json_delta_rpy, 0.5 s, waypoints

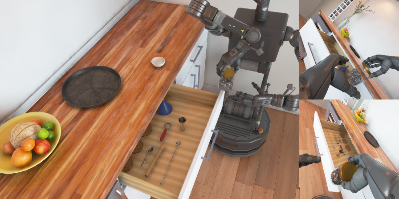R 389 -70 333, 0 0 -100, 64 -77 0, 66, tips 15 13 125, 21 93 126, 4 95 125, -13 89 122, -27 88 110. L 428 32 284, -50 -86 0, -86 50 -1, 96, tips 15 12 123, 21 -106 124, 4 -106 125, -13 -107 122, -28 -104 102. Camera 1492 74 1254, -60 -35 -71, -42 90 -9

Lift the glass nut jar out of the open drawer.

{"right": {"position": {"x": -10.1, "y": 16.5, "z": 13.5}, "rotation": {"roll": 0.0, "pitch": 0.1, "yaw": 0.1}, "grip": 0.53, "thumb": {"thumb_x": 2.8, "thumb_y": 49.0, "thumb_z": -17.9}, "index": {"index_x": -1.5, "index_y": -27.5, "index_z": -1.0}, "middle": {"middle_x": 0.5, "middle_y": -19.5, "middle_z": -2.1}, "ring": {"ring_x": 0.1, "ring_y": -4.6, "ring_z": -0.1}, "little": {"little_x": 0.1, "little_y": 0.2, "little_z": 0.2}}, "left": {"position": {"x": -4.6, "y": -13.5, "z": -4.0}, "rotation": {"roll": 0.0, "pitch": 0.1, "yaw": 0.1}}}
